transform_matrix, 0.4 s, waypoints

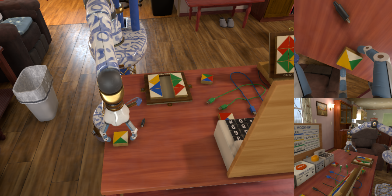R 665 48 802, -1 0 -100, 100 -4 -1, 125, tips 0 -112 126, 43 25 147, -43 25 147. Base. Camera 1139 129 1426, -72 4 -69, 10 99 -4
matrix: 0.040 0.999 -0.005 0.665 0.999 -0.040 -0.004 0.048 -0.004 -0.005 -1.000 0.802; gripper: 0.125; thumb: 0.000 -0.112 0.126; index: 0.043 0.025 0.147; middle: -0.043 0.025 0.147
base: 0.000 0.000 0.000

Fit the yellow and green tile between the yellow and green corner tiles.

matrix: 0.040 0.999 -0.005 0.665 0.999 -0.040 -0.004 0.048 -0.004 -0.005 -1.000 0.803; gripper: 0.096; thumb: 0.000 -0.111 0.127; index: 0.030 0.017 0.147; middle: -0.030 0.017 0.147
